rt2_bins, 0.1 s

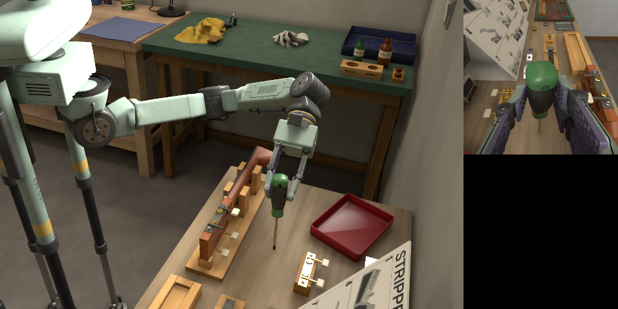R 703 -244 166, -26 -83 -49, -95 30 -1, 33. Base. Camera 626 -892 689, -3 82 -57, 100 6 3

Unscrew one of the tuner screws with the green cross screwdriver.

0 128 128 128 142 123 128 193 128 128 128
